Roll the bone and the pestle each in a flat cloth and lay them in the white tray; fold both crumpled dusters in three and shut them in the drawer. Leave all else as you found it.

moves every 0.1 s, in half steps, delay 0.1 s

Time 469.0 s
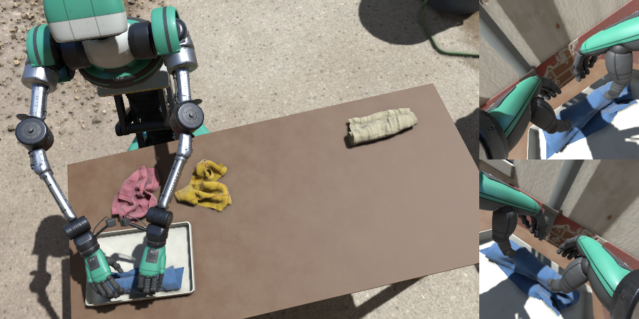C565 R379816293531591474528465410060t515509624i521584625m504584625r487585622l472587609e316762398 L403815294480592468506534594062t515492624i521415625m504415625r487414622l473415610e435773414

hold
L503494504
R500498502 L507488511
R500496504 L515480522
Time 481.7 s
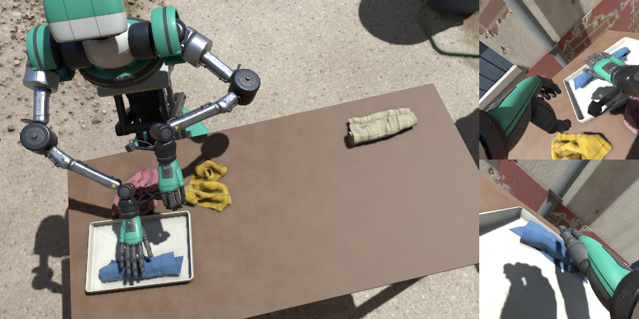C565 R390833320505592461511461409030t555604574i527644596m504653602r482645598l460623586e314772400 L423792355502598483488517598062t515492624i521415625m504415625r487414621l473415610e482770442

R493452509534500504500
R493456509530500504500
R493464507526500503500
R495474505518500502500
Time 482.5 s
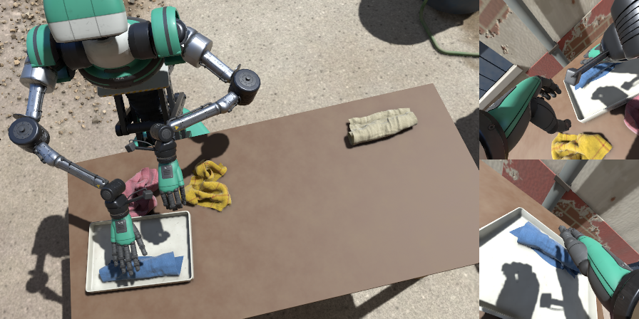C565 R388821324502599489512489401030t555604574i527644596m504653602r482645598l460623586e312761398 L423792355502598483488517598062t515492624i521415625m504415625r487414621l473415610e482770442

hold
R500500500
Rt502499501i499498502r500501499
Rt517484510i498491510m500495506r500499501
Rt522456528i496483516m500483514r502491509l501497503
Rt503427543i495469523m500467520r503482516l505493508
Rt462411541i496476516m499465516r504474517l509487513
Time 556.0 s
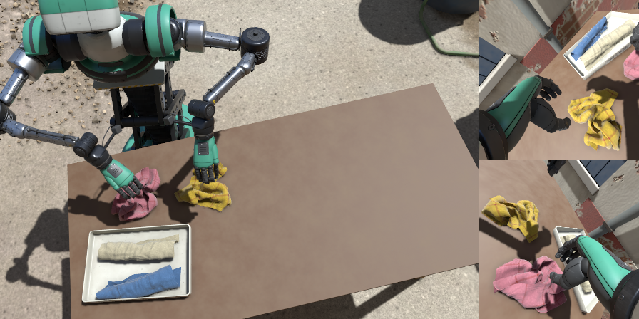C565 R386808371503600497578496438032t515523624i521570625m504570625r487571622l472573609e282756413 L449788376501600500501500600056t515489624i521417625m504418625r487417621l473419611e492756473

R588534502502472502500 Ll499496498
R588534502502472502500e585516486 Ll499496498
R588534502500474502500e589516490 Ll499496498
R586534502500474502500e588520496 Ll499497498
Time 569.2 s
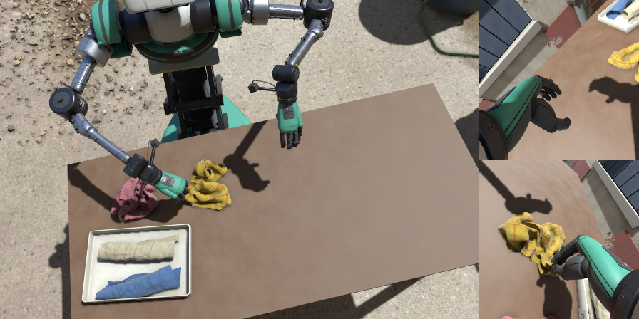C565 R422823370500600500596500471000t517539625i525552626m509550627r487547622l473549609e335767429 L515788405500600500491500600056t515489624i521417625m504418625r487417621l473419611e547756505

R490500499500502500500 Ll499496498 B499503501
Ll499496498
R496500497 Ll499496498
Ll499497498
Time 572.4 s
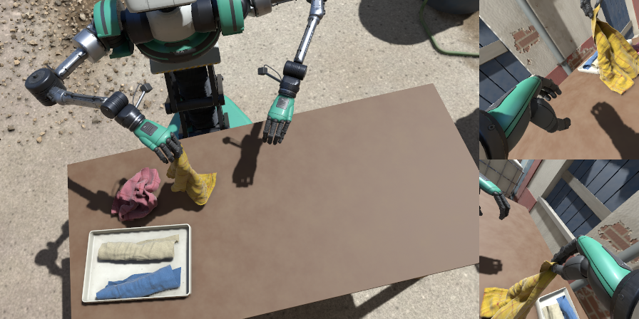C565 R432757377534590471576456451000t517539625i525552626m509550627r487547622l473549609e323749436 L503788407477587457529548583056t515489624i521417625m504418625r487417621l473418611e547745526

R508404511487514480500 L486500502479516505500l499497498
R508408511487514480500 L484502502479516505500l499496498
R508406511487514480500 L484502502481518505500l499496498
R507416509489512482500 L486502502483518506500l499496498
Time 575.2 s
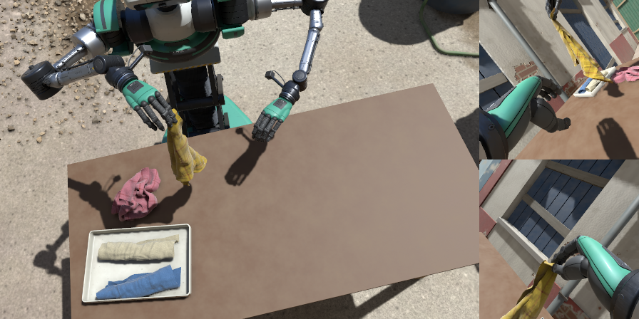C565 R436718380549571449549430449000t517539625i525552626m509550627r487547622l473549609e326740435 L495788407458570443541571557056t515489624i521417625m504418625r487417621l473418611e547760527

Ll499496498
Ll499496498
Ll499496498
Ll499497498
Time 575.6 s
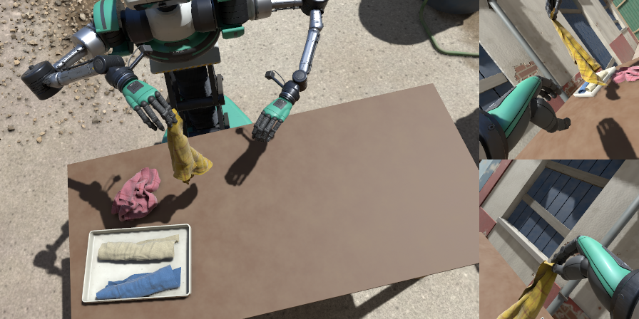C565 R436718380549571449549430449000t517539625i525552626m509550627r487547622l473549609e326740435 L495788407458570443541571557056t515489624i521417625m504418625r487417621l473419611e547760527

Ll499497498
Ll499497498
Ll499496498
Ll499496498
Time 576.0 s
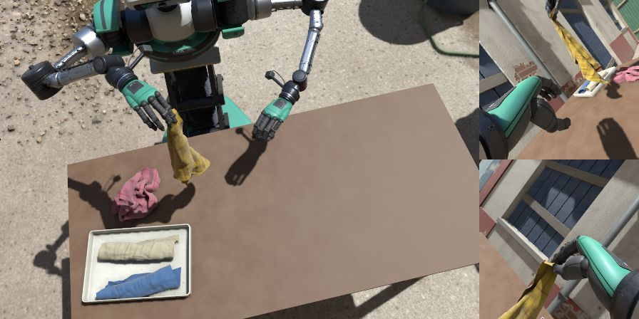C565 R436718380549571449549430449000t517539625i525552626m509550627r487547622l473549609e326740435 L495788407458570443541571557056t515489624i521417625m504418625r487417621l473419611e547760527

Ll499496498
Ll499496498
Ll499497498
Ll499497498
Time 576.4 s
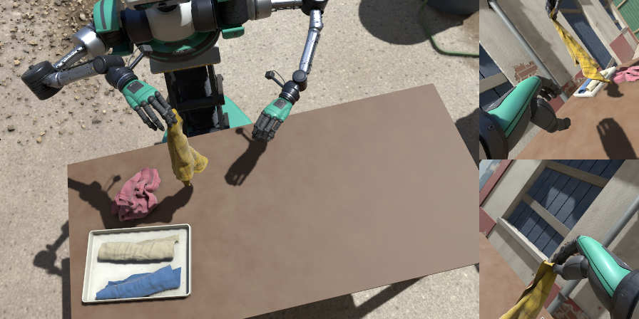C565 R436718380549571449549430449000t517539625i525552626m509550627r487547622l473549609e326740435 L495788407458570443541571557056t515489624i521417625m504418625r487417621l473418611e547760527

Ll499497498
Ll499496498
Ll499496498
Ll499496498
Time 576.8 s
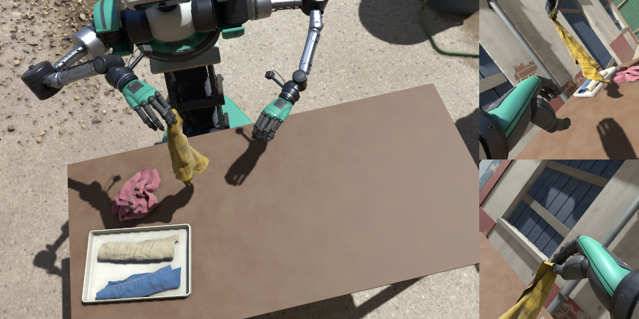C565 R436718380549571449549430449000t517539625i525552626m509550627r487547622l473549609e326740435 L495788407458570443541571557056t515489624i521417625m504418625r487417621l473419611e547760527

Ll499497498
Ll499497498
Ll499497498
Ll499496498
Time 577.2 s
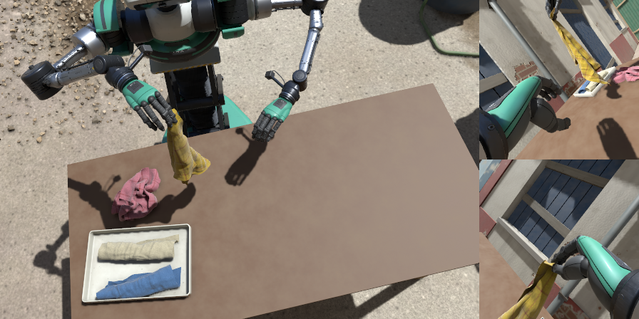C565 R436718380549571449549430449000t517539625i525552626m509550627r487547622l473549609e326740435 L495788407458570443541571557056t515489624i521417625m504418625r487417621l473419611e547760527

Ll499496498
Ll499496498e499506504
L502500500l499496498e497516504
Ll499497498e495524503
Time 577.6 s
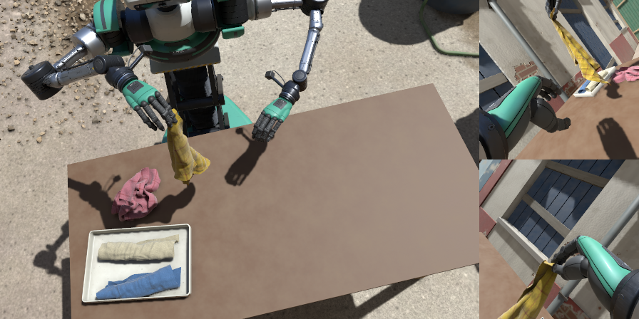C565 R436718380549571449549430449000t517539625i525552626m509550627r487547622l473549609e326740435 L495788407458570443541571557056t515489624i521417625m504418625r487417621l473419611e547761527

Ll499497498e495526505
Ll499497498e494526501
Ll499496498e495522505
L500498500l499496498
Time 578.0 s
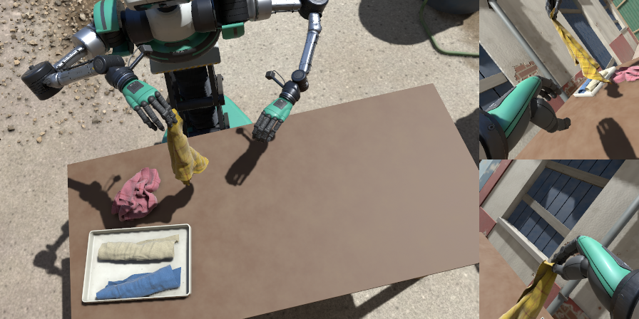C565 R436718380549571449549430449000t517539625i525552626m509550627r487547622l473549609e326740434 L495788407458570443541571557056t515489624i521417625m504418625r487417621l473419611e546766528

Ll499496498
Ll499496498
Ll499497498
Ll500497498
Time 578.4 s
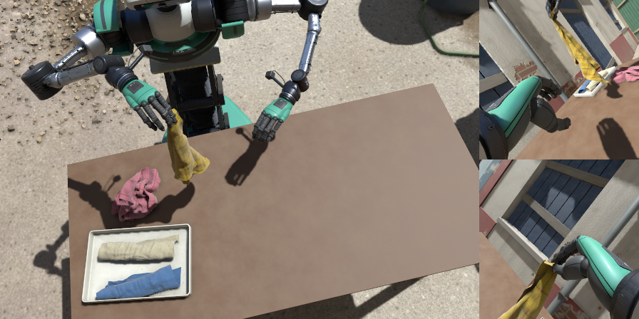C565 R436718380549571449549430449000t517539625i525552626m509550627r487547622l473549609e326740435 L495788407458570443541571557056t515489624i521417625m504418625r487417621l473418611e545767528

Ll500497498
Ll499496498
Ll499496498
L502500500l499496498
L506498499502498500500l499497498
L510498498506496501500l499497498
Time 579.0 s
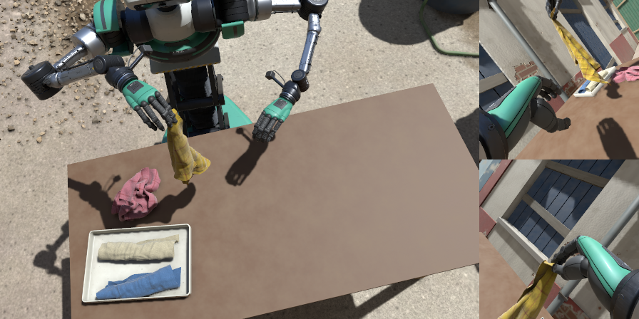C565 R436718380549571449549430449000t517539625i525552626m509550627r487547622l473549609e326740435 L496788407458570443541571557056t515489624i521417625m504418625r487417621l474419611e545767528

L515498494508496501500l499497498
L519498493510494501500l499496498
L522496489512494504500l499496498
L522494487514492504500l499496498
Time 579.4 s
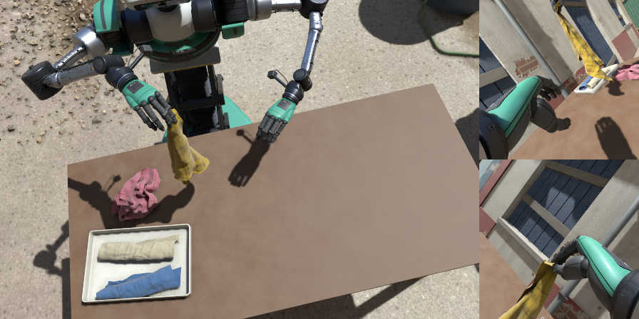C565 R436718380549571449549430449000t517539625i525552626m509550627r487547622l473549609e326740435 L499788406460573445538568563056t515489624i521417625m504418625r487417621l474419611e546765528

L522492485513492506500l499496498e508468485
L519490481513490508500l499497498e509464483
L514488476515492510500l499497498e508468475
L508482471514492512500l499497498e508474471
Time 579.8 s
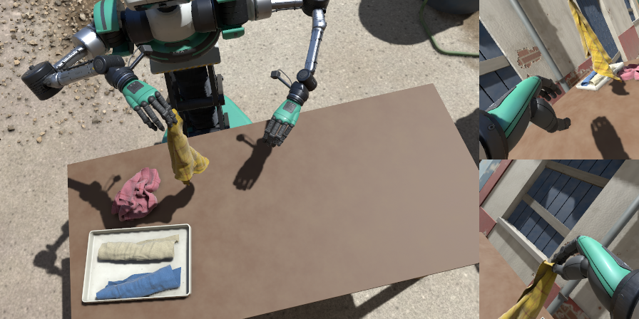C565 R436718380549571449549430449000t517539625i525552626m509550627r487547622l473549609e326741434 L503786402459576450531563571056t515489624i521417625m504418625r487417621l473419611e547759525

L501482470516492515500l499496498e507476467
L493482465515492519500l499496498
L486480461515492520500l499496498
L478480458515492524500l499496498e501488454
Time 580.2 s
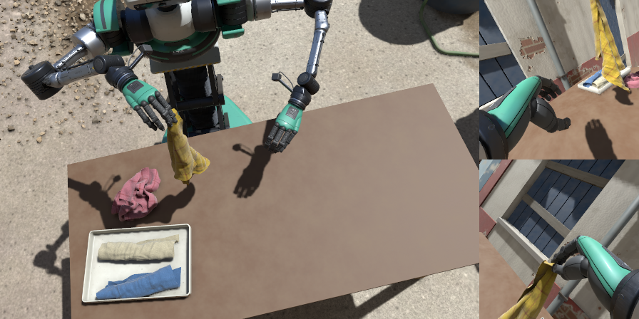C565 R436718380549571449549429449000t517539625i525552626m509550627r487547622l473549609e326740435 L503783396452576456520558579056t515489624i521417625m504418625r487417621l473419611e549754518

L472478457514492530500l499497498
L468480457515494535500l499497498
L466478456514494539500l499497498
L468480459514492541500l499496498
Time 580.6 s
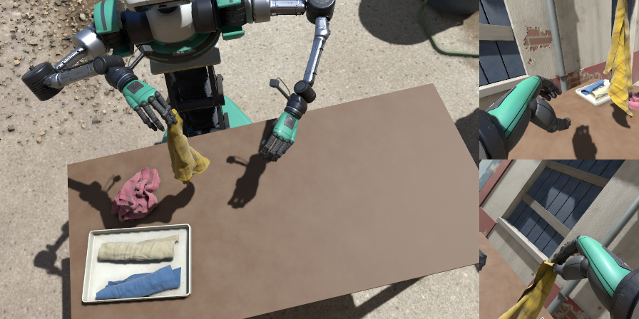C565 R436718380549571449549430449000t517539625i525552626m509550627r487547622l473549609e327741434 L497778387438569462505552585056t515489624i521417625m504418625r487417621l473419611e549751508

L471482461516492543500l499496498
L479484462515490545500l499496498e490586470
L487488464515490547500l499497498e489600478
L501490464516484555500l499497498e486604484
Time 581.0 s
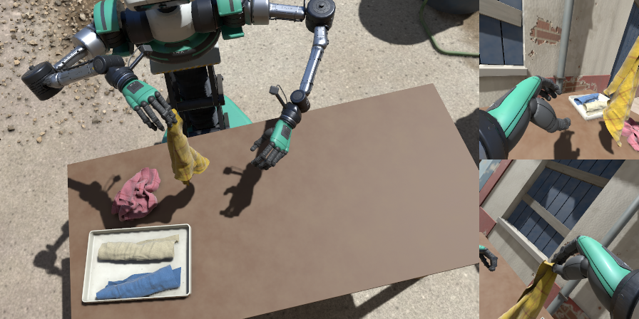C565 R436718380549571449549430449000t517539625i525552626m509550627r487547622l473549609e326741434 L490774381424555466491543590056t515489624i521417625m504418625r487417621l473419611e548752499

L520496461518478565500l499497498e484602485
L532498462520478568500l499496498e483592491
L537500469518480557500l499496498e484570498
L532500478512486544500l499496498e486548500
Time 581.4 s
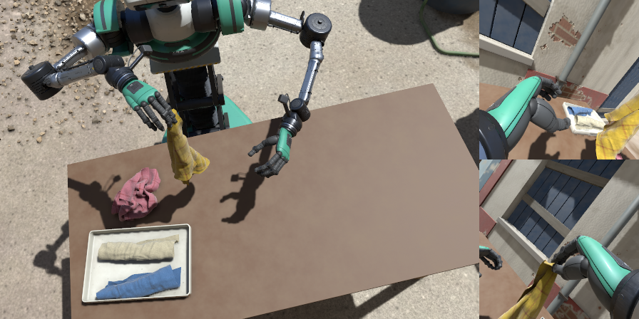C565 R436718380549571449549430449000t517539625i525552626m509550627r487547622l473549609e326741434 L492772374412528462468524592056t515489624i521417625m504418625r487417621l473419611e546768497

L530504486510488538500l499496498e489536504
L532506491509488534500l499497498e489534506
L531508493508488528500l499497498e491530507
L527508494507490521500l499497498e493524507
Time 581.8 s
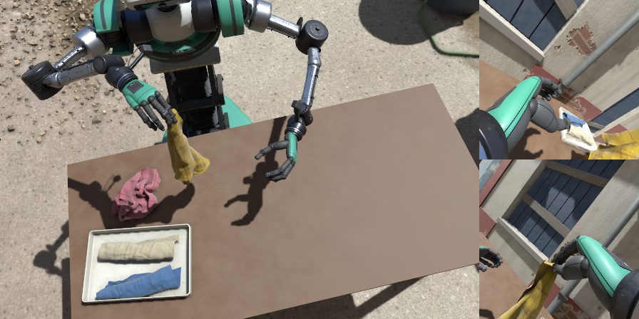C565 R436718380549571449549430449000t517539625i525552626m509550627r487547622l473549609e326740434 L499773371411508455456508589056t515489624i521417625m504418625r487417621l473419611e543777497

L521508497504494517500l499496498e495518505
L514502498502496510500l499496498e495512503
Ll499496498e498506502
Ll499496498
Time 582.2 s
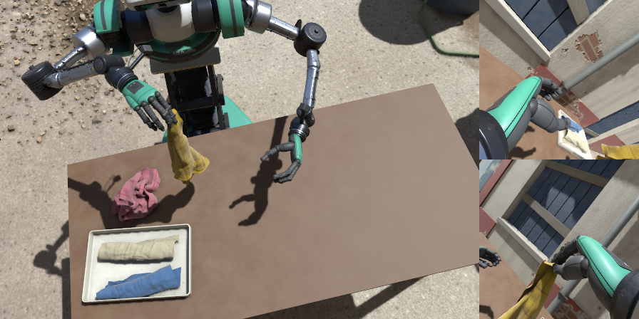C565 R436718380549571449549430449000t517539625i525552626m509550627r487547622l473549609e326740434 L503774370412500452452500588056t515489624i521417625m504418625r487417621l473419611e542781498

Ll499497498
L500500500l499497498
Ll499497498
L498500502t500497500i500503500m500503500r500503500l499493498
L493498503t500495500i500505500m500505500r500505500l499499498
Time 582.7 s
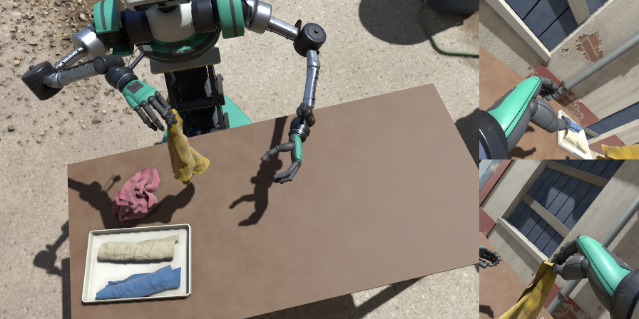C565 R436718380549571449549430449000t517539625i525552626m509550627r487547622l473549609e326740434 L503774370412500452452500588056t515489624i521417625m504418625r487417621l473419611e542781498

L485498506t500495500i500505500m500505500r500505500l499503498
L468498511500500502500t500495500i500505500m500505500r500505500
L453498515t500499500i500500501m500501500l500501499
L438500519t500494499i500503500m500501500l500502500
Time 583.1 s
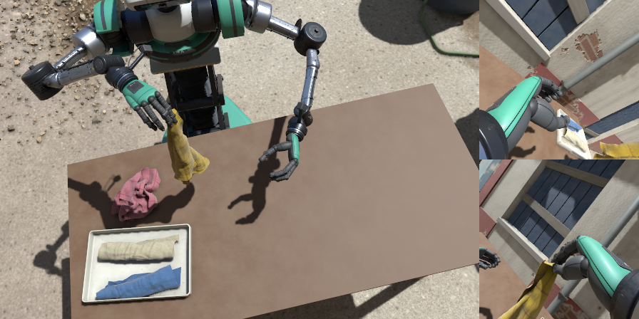C565 R436718380549571449549430449000t517539625i525552626m509550627r487547622l473549609e326740434 L500774371412500452452500588045t515483624i521423625m504423625r487423621l472421609e542780499

L428498521t500499500i500502500m500501500r500501500
L423498525t500496500i500503500m500502500
L423498525t501490498i500506499m500504499
L425500525t500501500i500501500m500501500
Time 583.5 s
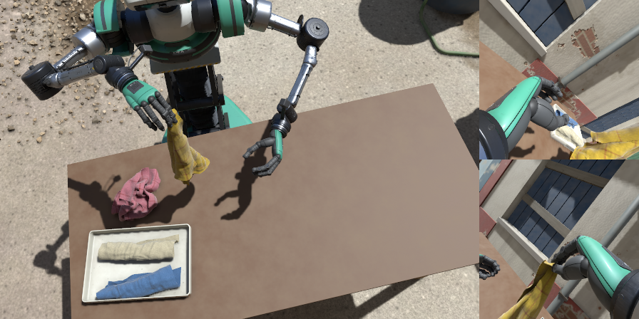C565 R436718380549571449549430449000t517539625i525552626m509550627r487547622l473549609e326740434 L486773375413500451451500587040t515480624i521425625m504425625r487425622l472423609e544775499

L428500523i500499500
L434500520t499506501
L443500518m500499500
L457500514
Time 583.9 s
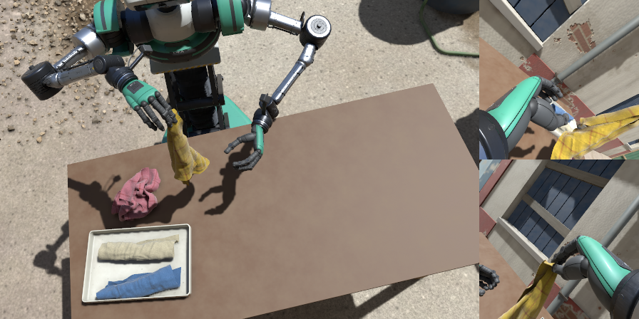C565 R436718380549571449549430449000t517539625i525552626m509550627r487547622l473549609e326740434 L472774379413499451451500587039t515480624i521426625m504426625r487425622l472423609e545769495

L474498508
L487498504
hold
hold
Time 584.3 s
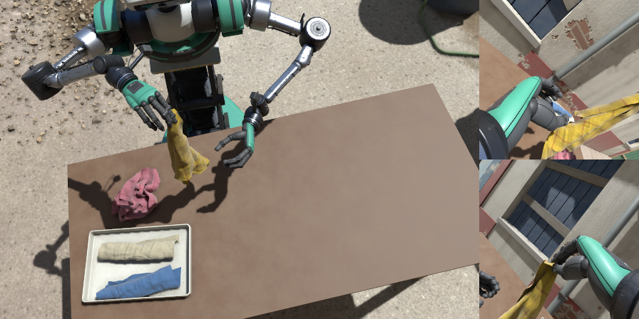C565 R436718380549571449549430449000t517539625i525552626m509550627r487547622l473549609e326740434 L465774381413500451451500587040t515481624i521426625m504426625r487425622l472423609e545769493

hold
L498498498500502500500t500498500r500502500l500502500
L495498495t501493499i500503500m500501500
L487498492500504500500t500498500i500501500m500500501
L481500489500504500500t500494499i500504500m500502500
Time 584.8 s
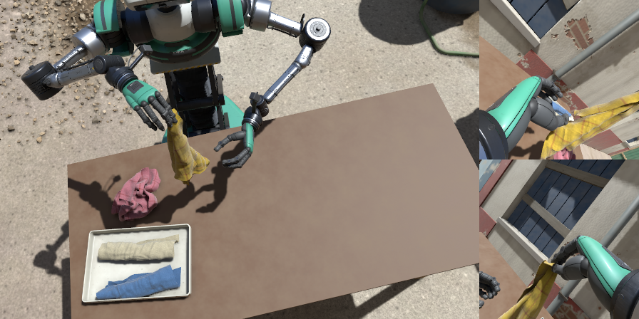C565 R436718380549571449549430449000t517539625i525552626m509550627r487547622l473549609e326740434 L465773381412499452452500588037t515478624i521427625m504426625r487426621l472424609e544769492

L476498486500506500500t499502500i500500501
L472498486500506500500i500499500
L472498486500506500500i500499500
L472500486t500502501
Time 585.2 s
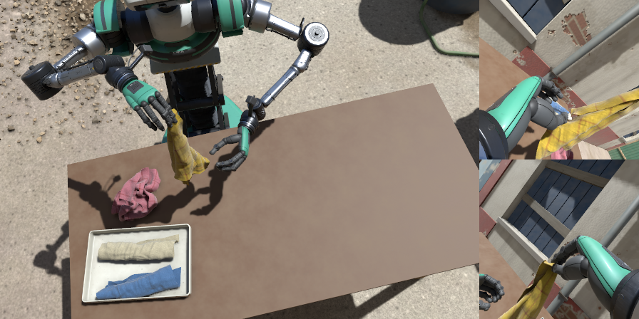C565 R436718380549571449549430449000t517539625i525552626m509550627r487547622l473549609e326740434 L460773379410499456456500590034t515477624i521428626m504427625r487427621l472425609e543770488

L475500488500504500500
L481498489
L483498491
L485500494
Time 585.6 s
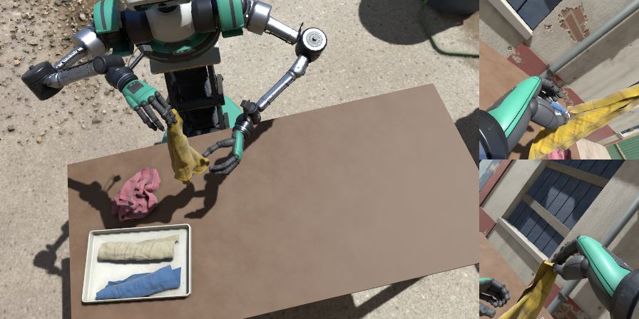C565 R436718380549571449549430449000t517539625i525552626m509550627r487547622l473549609e326740434 L455773376409499458458500591036t515479625i521428625m504428625r487427621l472425609e541771483

L485500494
L485498494
L485498494
L485500494
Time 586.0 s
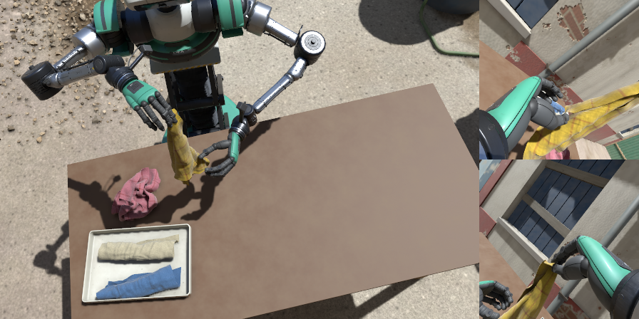C565 R436718380549571449549430449000t517539625i525552626m509550627r487547622l473549609e326740434 L452773374409499458458500591036t515479625i521428625m504428625r487427621l472425609e539771480

L485500494
L489500494
L492498497
L494498499
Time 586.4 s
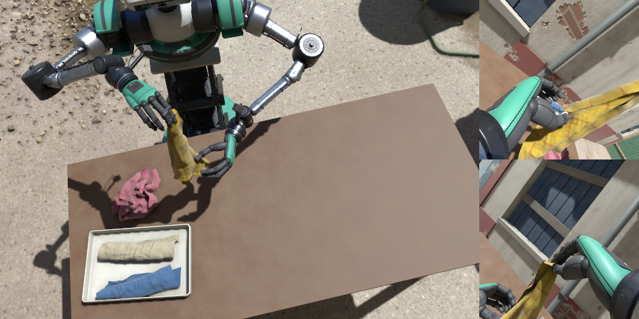C565 R436718380549571449549430449000t517539625i525552626m509550627r487547622l473549609e326740434 L449773373409499458458500591036t515479625i521428625m504428625r487427621l472425609e538772478

hold
hold
hold
hold
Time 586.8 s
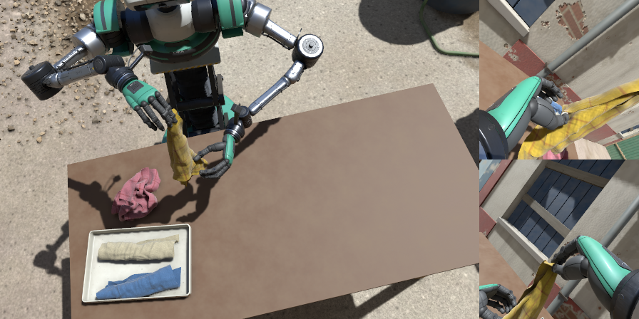C565 R436718380549571449549430449000t517539625i525552626m509550627r487547622l473549609e326740434 L448773373409499458458500591036t515479625i521428625m504428625r487427621l472425609e537772477

hold
L500500500
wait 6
L496500497
L492500497
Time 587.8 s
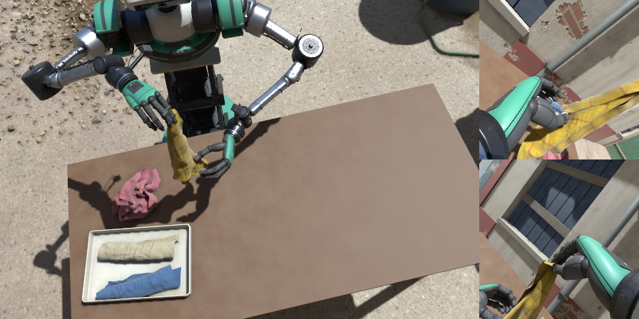C565 R436718380549571449549430449000t517539625i525552626m509550627r487547622l473549609e326740434 L448773373409499458458500591036t515479625i521428625m504428625r487427621l472425609e537772477

L490500497
L489498494
L485498494
L483498493
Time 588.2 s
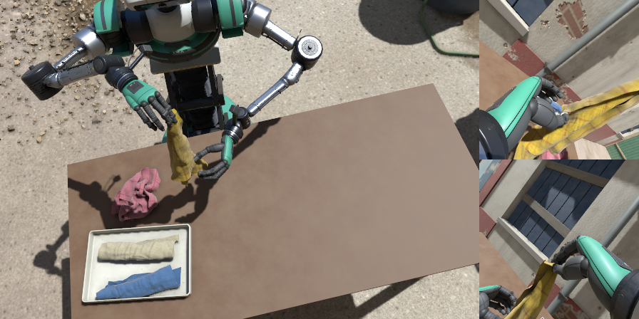C565 R436718380549571449549430449000t517539625i525552626m509550627r487547622l473549609e326740434 L447773372409499458458500591036t515479625i521428625m504428625r487427621l472425609e536772475

L485498494
L487498494
L489500494
L493500495
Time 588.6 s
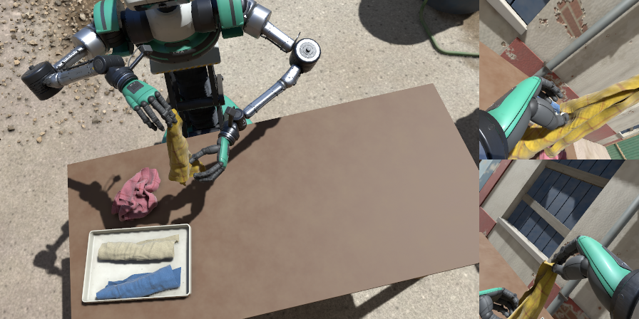C565 R436718380549571449549430449000t517539625i525552626m509550627r487547622l473549609e326740434 L444773370409499458458500591036t515479625i521428625m504428625r487427621l472425609e535772473

L496500497
hold
L498500502
hold
